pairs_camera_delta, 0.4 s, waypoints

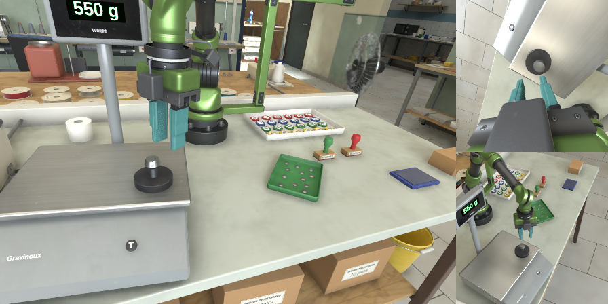R -104 -25 465, -10 88 46, -82 -33 47, 33. Camera 412, 7 -87 -49

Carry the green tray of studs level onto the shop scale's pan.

position x=+119 y=+4 z=+32 rotation rx=-4.9 ry=+21.4 rz=+15.8 grip=-17
